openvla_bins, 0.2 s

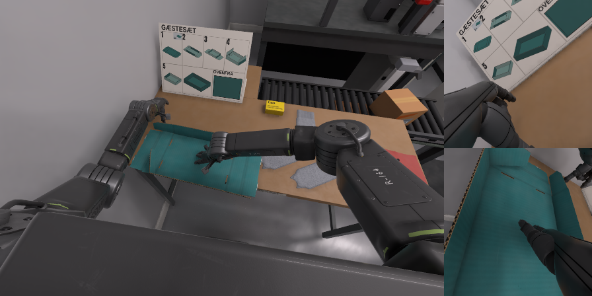R -35 80 717, 22 68 70, -66 -43 62, 29, tips 48 87 63, 17 125 76, 6 131 83, -25 110 74, -33 102 73. L -257 -162 838, 1 33 95, -6 94 -33, 61, tips 13 11 103, 13 -89 104, 5 -37 62, -8 -33 55, -18 -33 50. Base. Head 8 59. Camera 1474, 0 -52 -86

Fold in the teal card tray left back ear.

128 128 128 128 128 128 80 128 128 128 128 128 128 128 128 128 128 128 128 128 128 128 126 134 123 128 128 128 193 128 128 128 128 128 128 128 128 128 128 128 128 128 128 128 128 128 128 128 128
